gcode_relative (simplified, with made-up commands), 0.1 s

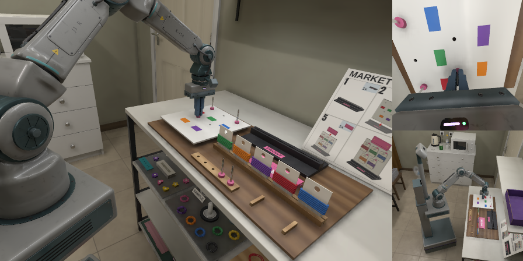R 645 -60 50, 1 1 -100, -91 41 0, 4. Base. Camera -79 -477 409, 76 45 -47, 53 -85 5

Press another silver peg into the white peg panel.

G91 G1 X0.0 Y0.0 Z0.0 A0.0 B0.0 C0.0 S24.5
